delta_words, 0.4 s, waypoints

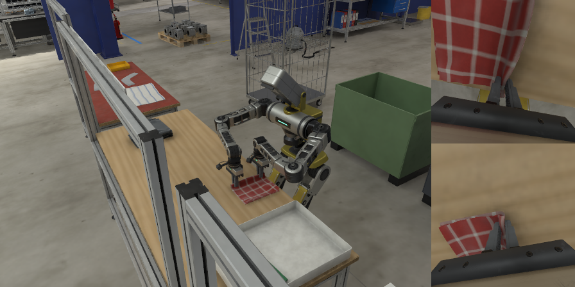R 39 1148 1487, 1 100 -2, -47 2 89, 11. L 183 1146 1559, 1 100 -2, -46 3 89, 12. Base. Camera 1977, -3 51 86, 100 6 0

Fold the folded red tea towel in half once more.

R right 9 up 35 near 19 tipaway 1 tipleft 1 close 5 L right 9 up 34 near 18 tipaway 1 close 5 B500500500
